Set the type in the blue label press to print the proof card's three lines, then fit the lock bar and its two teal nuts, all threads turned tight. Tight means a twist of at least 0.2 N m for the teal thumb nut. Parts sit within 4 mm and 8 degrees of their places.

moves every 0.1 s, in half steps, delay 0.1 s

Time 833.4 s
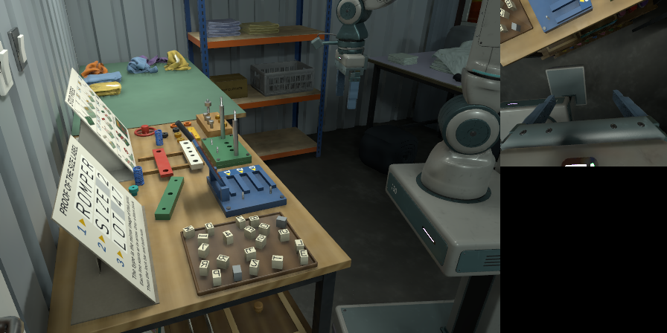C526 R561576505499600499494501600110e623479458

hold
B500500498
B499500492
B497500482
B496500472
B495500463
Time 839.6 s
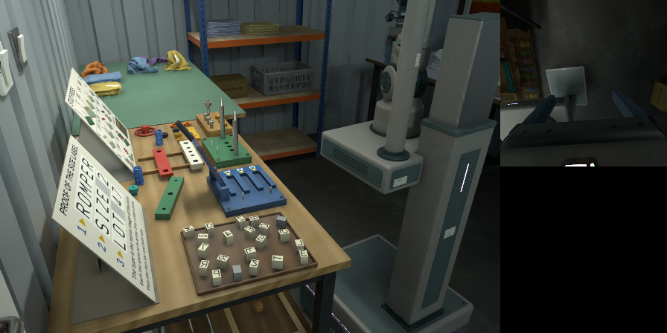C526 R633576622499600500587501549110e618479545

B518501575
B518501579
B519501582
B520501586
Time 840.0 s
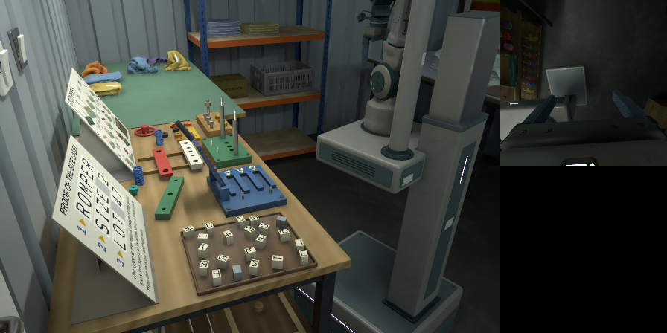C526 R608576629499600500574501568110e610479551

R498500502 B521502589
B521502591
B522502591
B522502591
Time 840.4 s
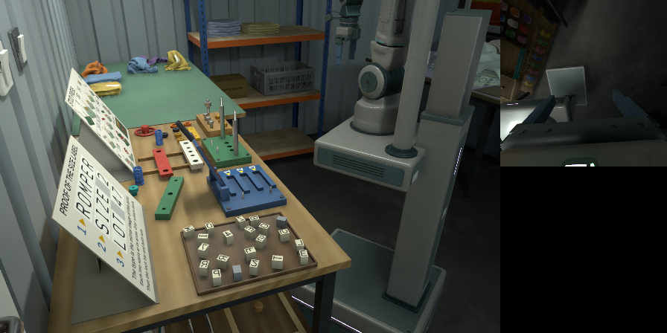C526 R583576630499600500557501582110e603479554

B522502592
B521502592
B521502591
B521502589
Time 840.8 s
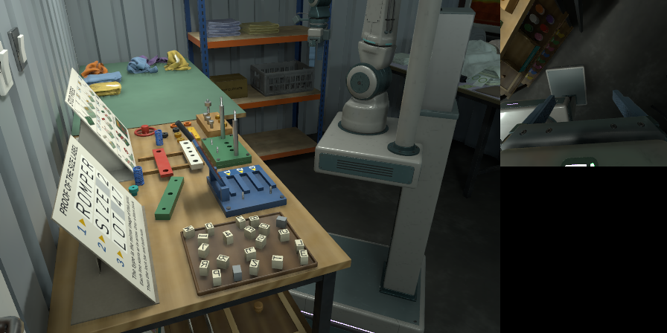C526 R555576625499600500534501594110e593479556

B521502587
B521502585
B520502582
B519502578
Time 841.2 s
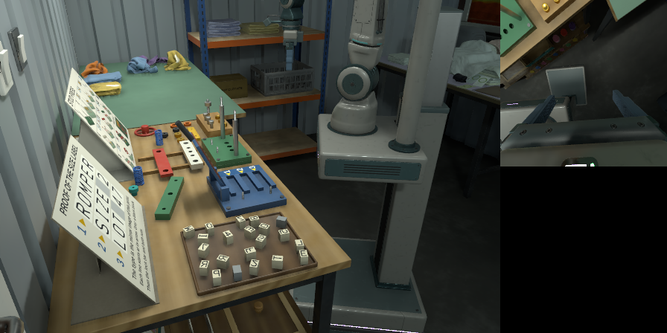C526 R529576612499600499510501599110e584479556

B518502574
B517502570
B516501565
R502500500 B515501560
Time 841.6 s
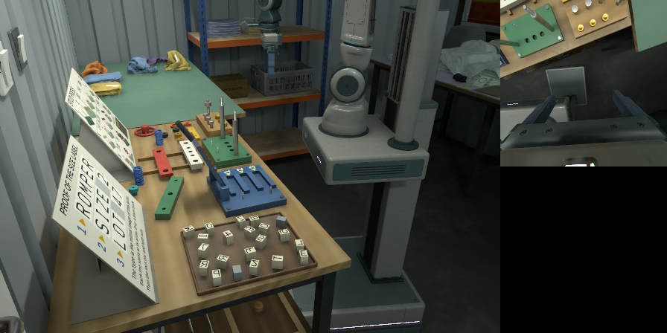C526 R510576596500600499488501599110e576479553

B514501555
B512501551
B510501544
B509501538
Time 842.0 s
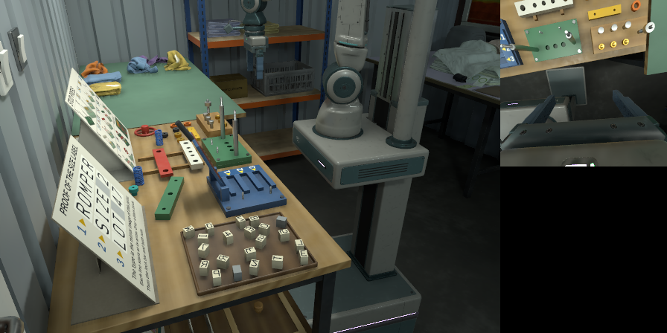C526 R498576582500600499472501596110e570479550

B508501532
B506501526
R500500502 B504501519
B503501512
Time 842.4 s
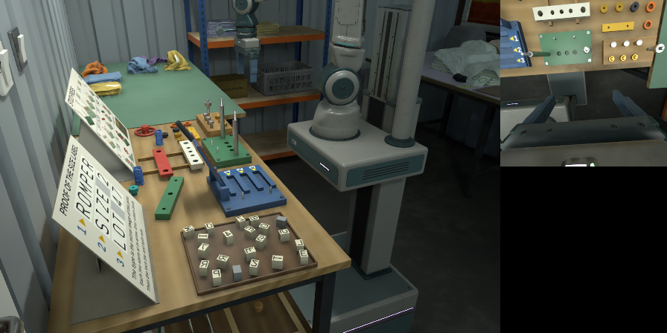C526 R492576573500600499463501593110e567479548

B502501506
hold
hold
R500500492 B500500500
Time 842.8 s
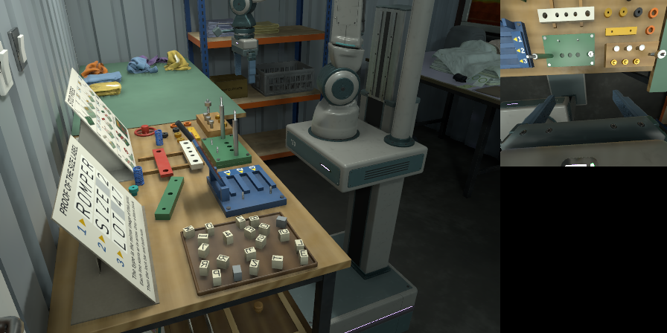C526 R491576571500600499461501592110e566479548

R496500476
R492500444
R490500414
R490500388500502500500
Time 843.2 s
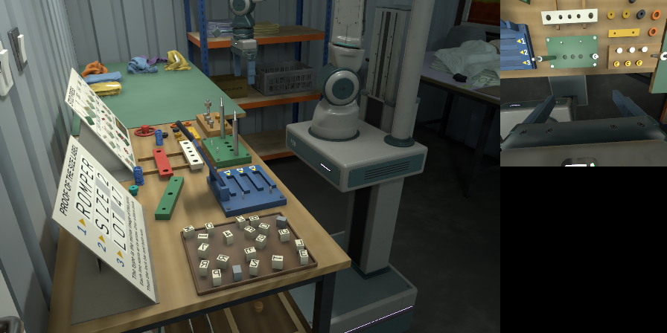C526 R490576565500600499461501592110e567479547

R490500376
R490500370
R490500368
R494500368498502500500
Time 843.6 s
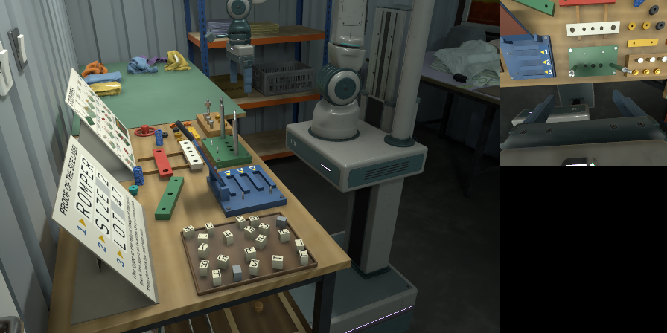C526 R488576541500600500461500592110e566479546

R496500370
R498500370
R498500368
R502502368
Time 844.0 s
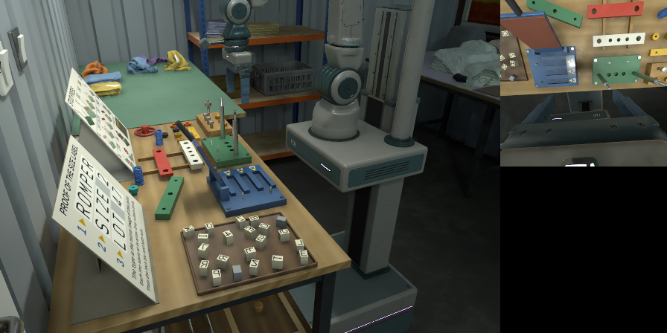C526 R487576514500600500462500593110e560479542

R504502368498502502500
R506500368
R506500370
R508502370
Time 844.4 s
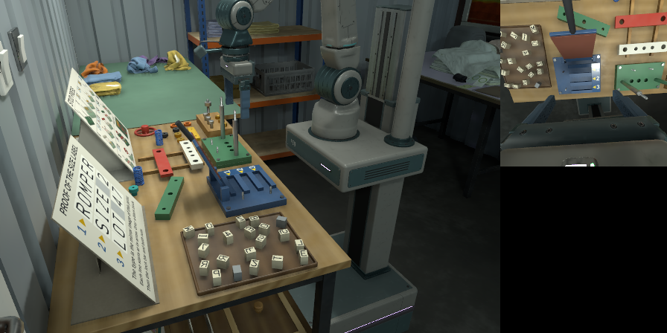C526 R488576483499600500463500593110e547480533

R512502370498502500500
R516502370
R516510370
R518536372
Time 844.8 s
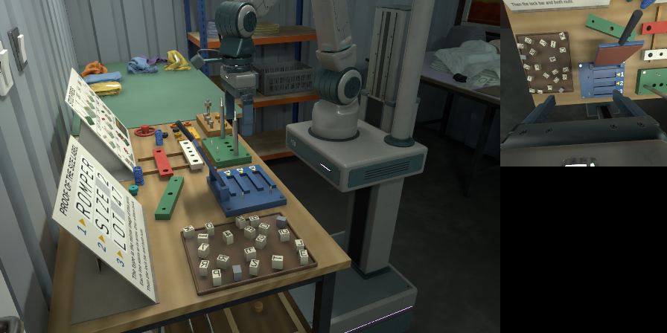C526 R490577460500600500464500593110e539484524

R520566374
R520590382498502500500
R518596398
R512576430
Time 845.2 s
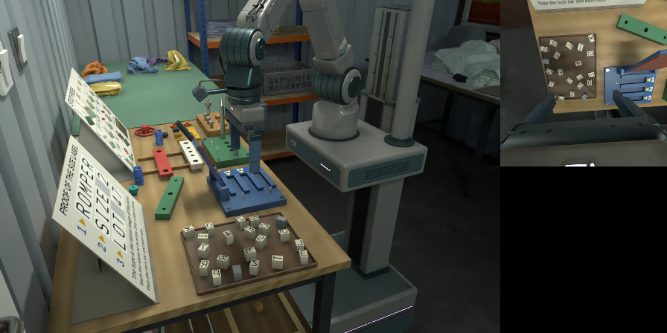C526 R494588434500600500465500594110e529493505

R506544464
R502516488
R500504498
hold
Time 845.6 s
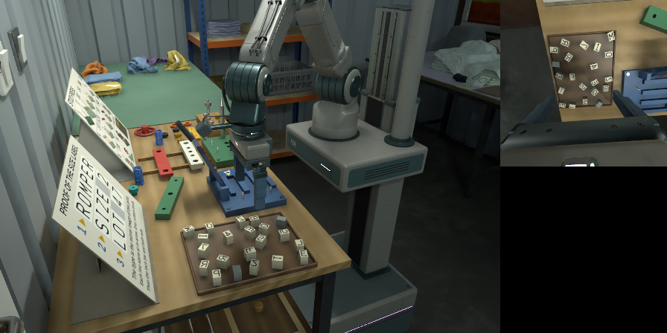C526 R496599424500600499465501594110e526500496

hold
hold
hold
R494500496500504500460
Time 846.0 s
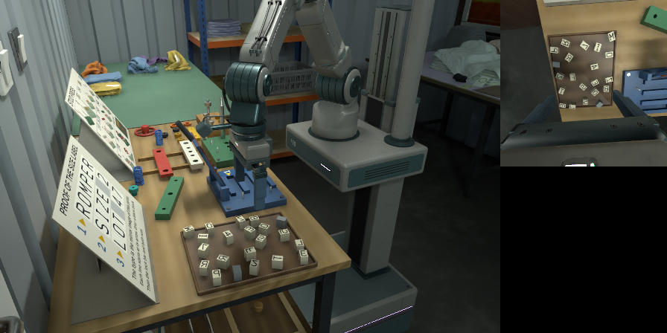C526 R496599424500600499465501594110e526500496

R484504488500510500460
R464516470500522500460
R442534452500532500460
R424566438500542500473
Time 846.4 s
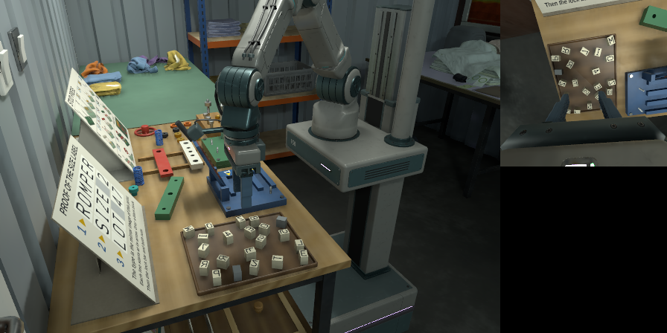C526 R491601419500600499476501597042e524503493

R416590432500546500500
R426600440500540500500
R444592454500532502500
R466564474498520502500
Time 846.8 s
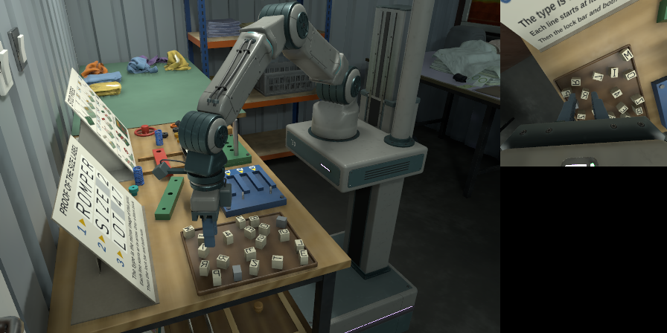C526 R475619407501600500505500600029e515524479

R486536488498510502500
R496512498
R500504500
hold
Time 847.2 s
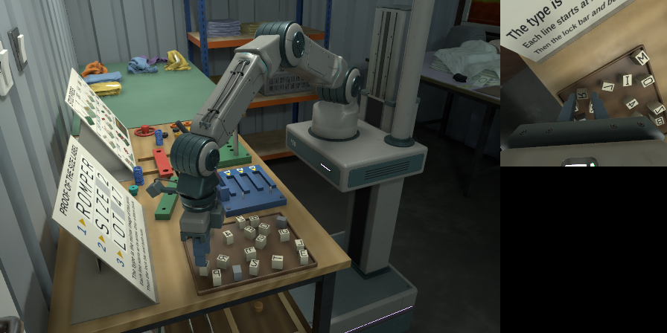C526 R472626404500600500512500599029e513533474

hold
R498508496
R498514494500500498500
R498520496
R500520500
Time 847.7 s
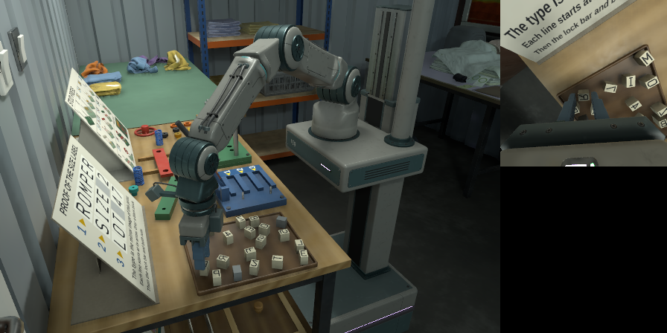C526 R471628403500600500512500599029e512535473

R500516500498498500500
R500510500498498500471
R500504500500500500500
hold
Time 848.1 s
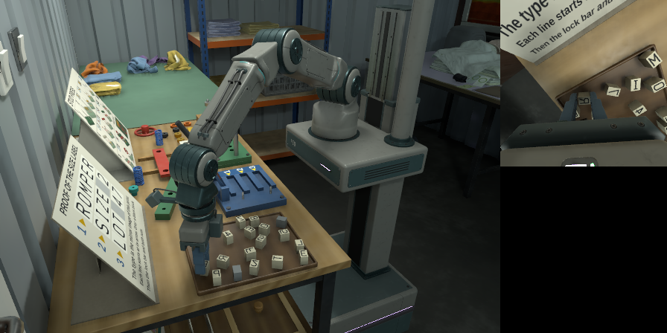C526 R471631403500600499511501599021e512536473

hold
R500498500
R500490502
R500476504500498500500
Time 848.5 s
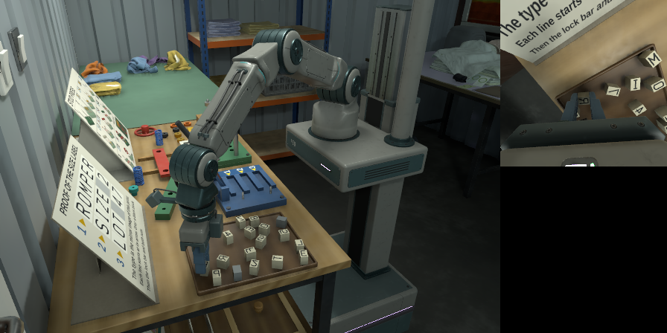C526 R471631403501600499511501599021e512536473

R504442514500488500500
R512412530500476500500
R522392564500456500500e510394570
R532392596500436500500
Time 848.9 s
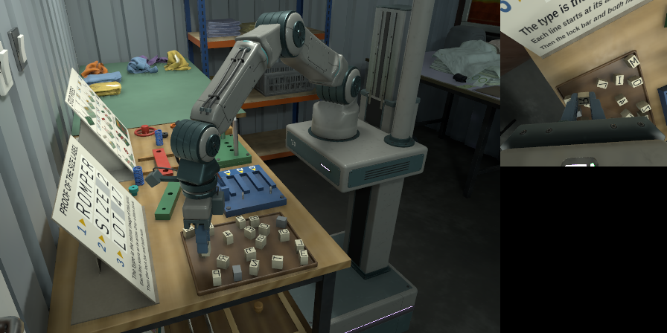C526 R474615410500600499494501600021e514522481

R534410618502424500500
R534436626502420500500
R530468628502418500500
R524488630502418498500
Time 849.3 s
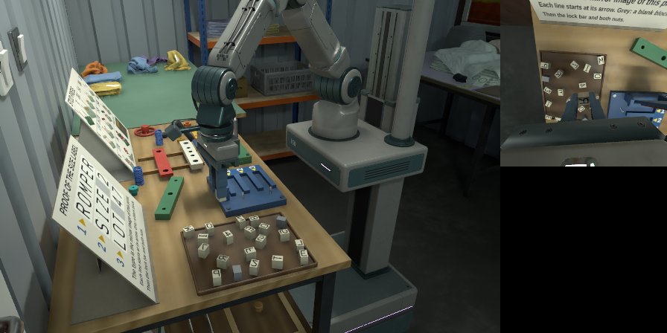C526 R480601432499600498448501585021e517504498

R518498630502420498500
R512500628502420500500
R508502630502420500500
R502508630502420500500
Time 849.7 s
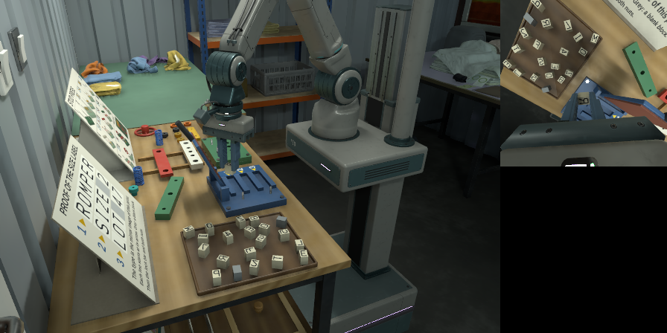C526 R484600462499600499407500536021e523490522

R496532628502418500500
R492560624502420500500
R490586606502430498500
R492594582500442498500
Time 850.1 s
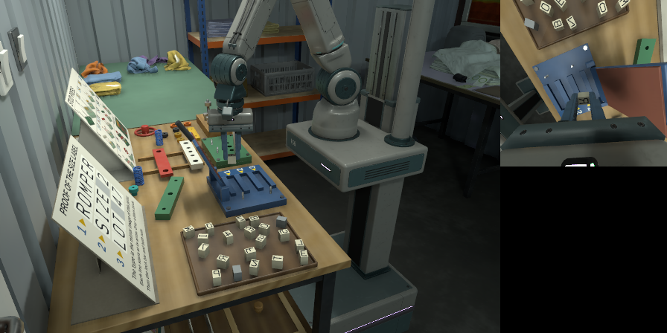C526 R483609485500600499401500487021e524488532

R494574548500464500500
R498542520500484502500
R500516504
R500504500500498500500
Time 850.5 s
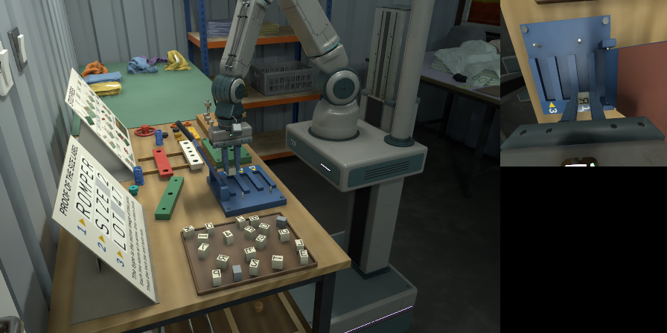C526 R482622493500600499406500465021e514492534

hold
hold
R498504502
R494508504
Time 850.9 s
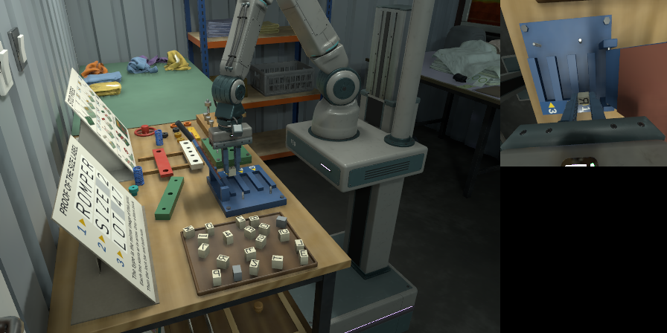C526 R482622493500600499407500464021e514492534

R494510504
R498510502
R500512502
R500516504
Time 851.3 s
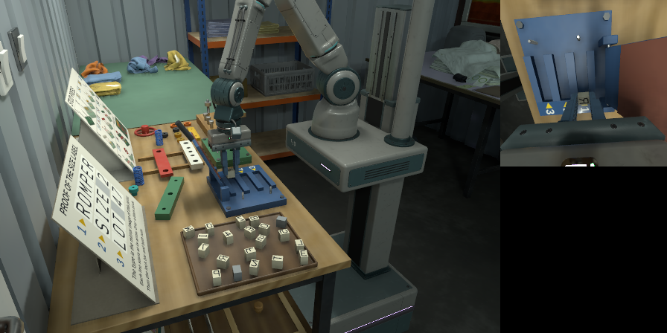C526 R482624494500600499407500464021e513493534

R498514504
R498510502
hold
hold
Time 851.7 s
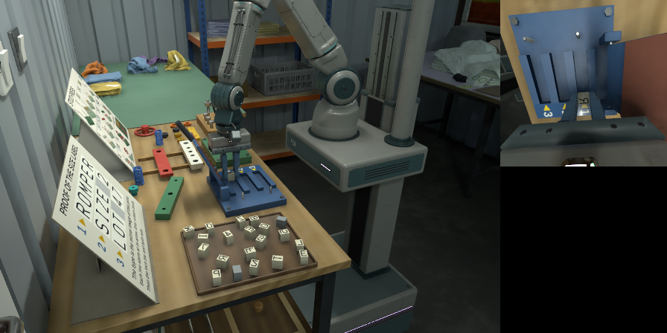C526 R481627494500600499407500464021e511495533

hold
R500500502500500500510
R500500502500500500508
hold
hold
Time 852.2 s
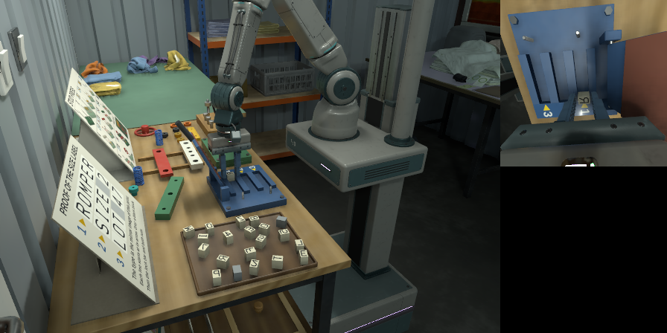C526 R481627495500600499406500465029e511495533

R500492498
R500480500
R502460498500504500500
R506440492500508500500
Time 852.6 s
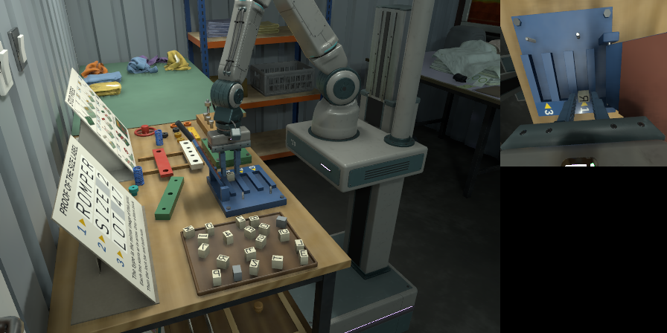C526 R481623494500600499406500465029e514493534

R516442470500524500500
R530466440500546500500
R538488408500566500500
R538498386500578498500
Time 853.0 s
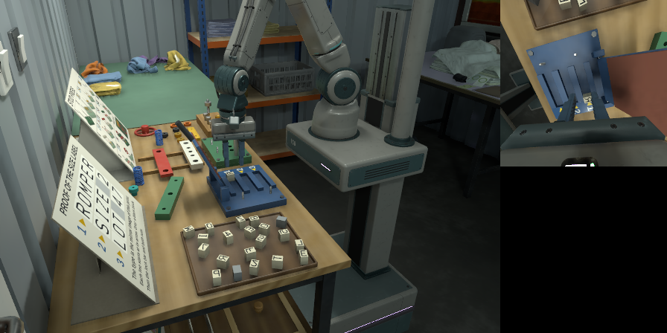C526 R486615486500600499401500488029e520489533

R524500376500584498500e494522422
R500502372500586500500e486532418
R474502374500584500500
R450502380500584500500
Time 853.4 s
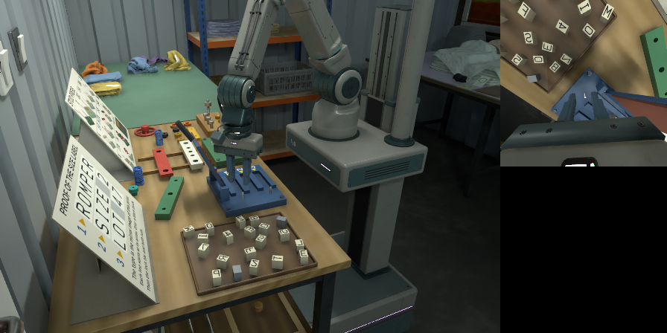C526 R488615460500600500411500546029e520493517

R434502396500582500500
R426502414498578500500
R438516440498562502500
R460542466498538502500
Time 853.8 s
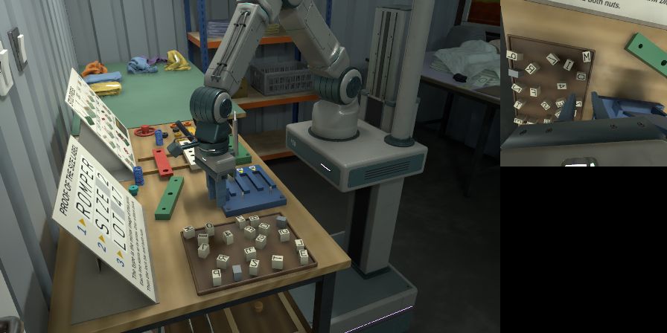C526 R475615440501600500450501587029e515504501

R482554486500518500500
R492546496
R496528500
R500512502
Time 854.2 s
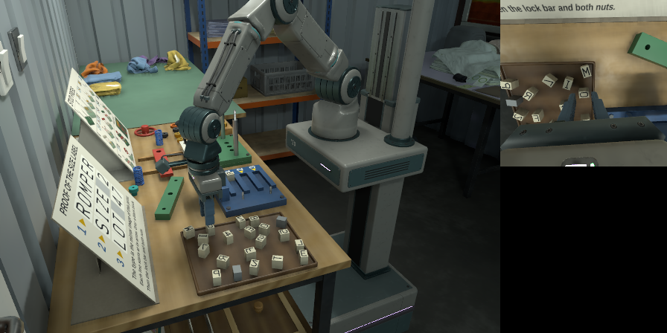C526 R471625436501600500461500592029e510512494

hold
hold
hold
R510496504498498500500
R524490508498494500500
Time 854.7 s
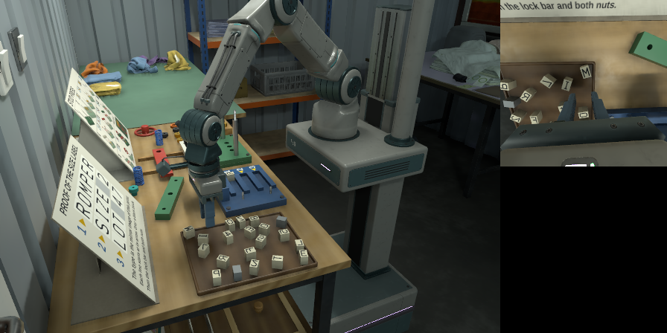C526 R471626437500600500461501592029e510513493

R544488514500488500500
R558492518500486500500
R550498514500488500500
R530502508500492500500
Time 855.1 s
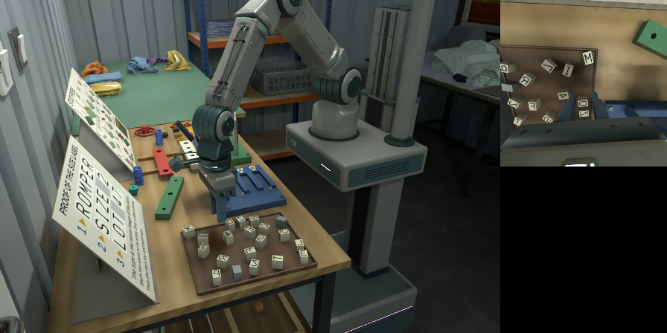C526 R479624439500600499455501589029e514508496

R512508504
R502510502
R500508502
hold
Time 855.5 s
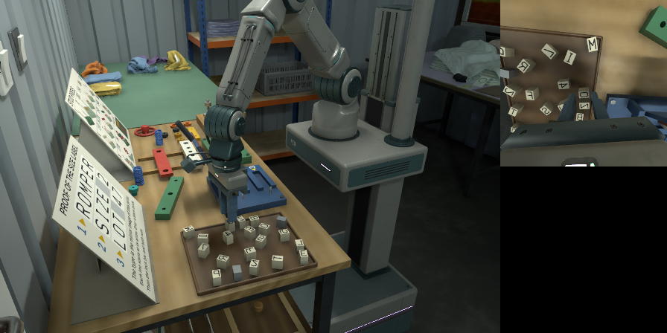C526 R483625440500600499452501588029e515507496

R500500500
hold
hold
R500508500
R500518500500502500500
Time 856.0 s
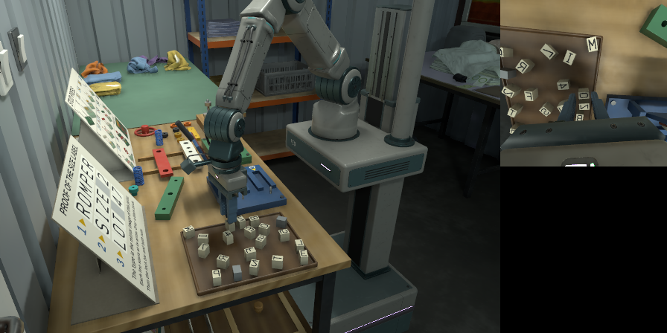C526 R483626440500600499452501588029e515507496

R500524500
R500522502
R500516502
R500508500500500500471
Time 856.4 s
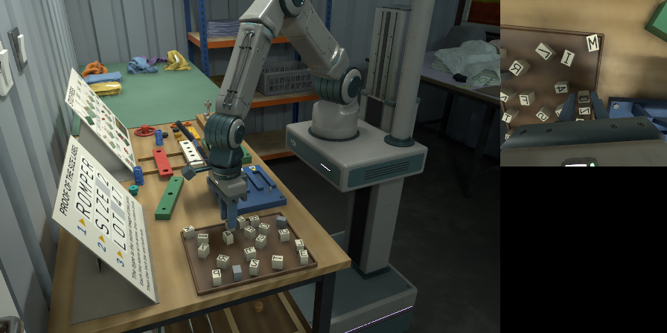C526 R483630440500600499453501588029e514509494

R500504500
hold
hold
R500498500
R500490500
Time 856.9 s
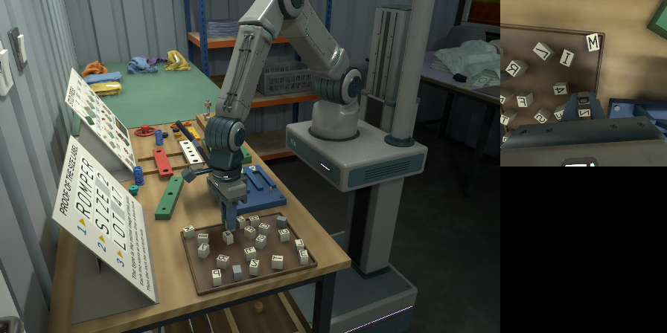C526 R483631440500600499453501588021e514509494

R500474502
R504444506500494500500
R508422518500482500500
R518426544500458500500
